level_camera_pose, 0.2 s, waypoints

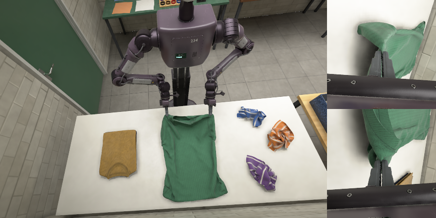R -64 1055 490, 3 74 -67, 4 -68 -74, 2. L 258 1060 484, 3 74 -67, 4 -68 -74, 2. Base. Camera 2014, -8 89 45, 100 9 0
R484764372503574433504432426002 L564765371503574433504432426002 B500500500

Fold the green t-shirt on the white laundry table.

R484770379503573432504432427000 L564771377503573432504432427001
